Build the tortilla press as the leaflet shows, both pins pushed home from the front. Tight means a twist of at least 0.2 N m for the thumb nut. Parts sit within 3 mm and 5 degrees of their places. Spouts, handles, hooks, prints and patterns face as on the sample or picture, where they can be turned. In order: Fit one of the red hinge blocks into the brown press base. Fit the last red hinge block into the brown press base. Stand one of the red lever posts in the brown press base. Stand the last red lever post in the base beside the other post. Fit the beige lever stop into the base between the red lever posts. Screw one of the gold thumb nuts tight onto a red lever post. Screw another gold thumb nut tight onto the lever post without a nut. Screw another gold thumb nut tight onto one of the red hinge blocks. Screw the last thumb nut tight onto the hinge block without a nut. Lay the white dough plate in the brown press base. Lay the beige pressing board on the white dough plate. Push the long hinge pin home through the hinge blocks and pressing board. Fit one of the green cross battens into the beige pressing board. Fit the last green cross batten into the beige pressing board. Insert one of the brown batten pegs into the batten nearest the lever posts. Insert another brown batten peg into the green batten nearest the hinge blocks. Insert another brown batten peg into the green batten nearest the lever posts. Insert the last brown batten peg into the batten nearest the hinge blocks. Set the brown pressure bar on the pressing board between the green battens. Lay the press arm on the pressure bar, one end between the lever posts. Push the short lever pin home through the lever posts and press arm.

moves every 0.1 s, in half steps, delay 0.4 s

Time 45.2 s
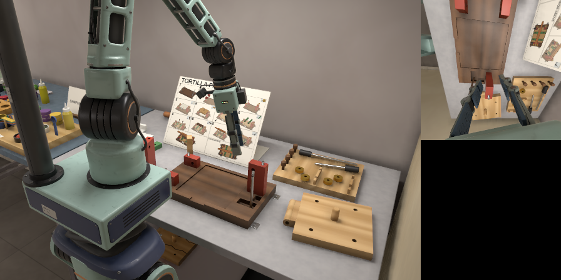C527 R510616480519598498505501600047e451484445

R401506554498444511500
R402508555496446509500
R404508554496446509500
R401506554496444509500
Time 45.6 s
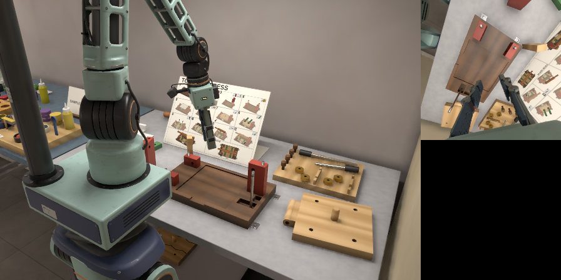C527 R489618491513599504463501593047e448483440

R401506554495444508500
R401506553493446507500
R406506553493448507500
R418506546494452506500
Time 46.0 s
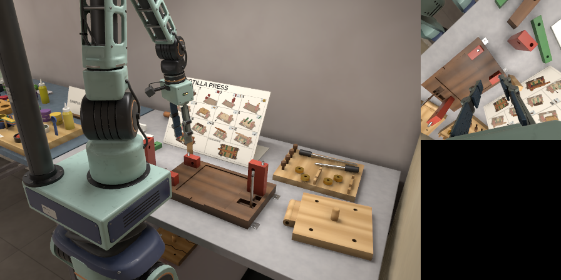C527 R468619503505600504428501570047e445483445

R434504535496464505500
R456504524498476504500
R479502511499488503500
hold
